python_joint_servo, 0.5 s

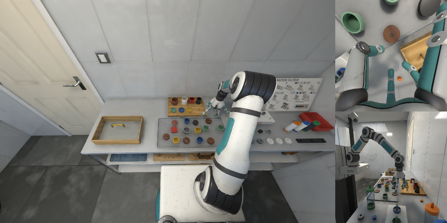R joints 20 41 91 0 48 -27, 615 -205 97, 1 0 -100, 99 11 1, 59, tips 0 -38 146, 113 -37 129, 22 31 147, -22 30 146, -111 -36 131. Torso joints 699. Base. Camera 20 185 821, 64 -1 -77, -1 -100 0
arm.servo_j([0.356, 0.709, 1.586, 0.001, 0.837, -0.464])
arm.gripper.move(0.059)
arm.move_thumb(0.000, -0.038, 0.146)
arm.move_index(0.113, -0.037, 0.129)
arm.move_middle(0.022, 0.031, 0.147)
arm.move_ring(-0.022, 0.030, 0.146)
arm.move_little(-0.111, -0.036, 0.131)
torso.move(0.699)
base.move(0.000, 0.000, 0.000)

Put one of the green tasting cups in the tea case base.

arm.servo_j([0.507, 0.590, 1.868, -0.003, 0.685, -0.572])
arm.move_little(-0.113, -0.037, 0.129)
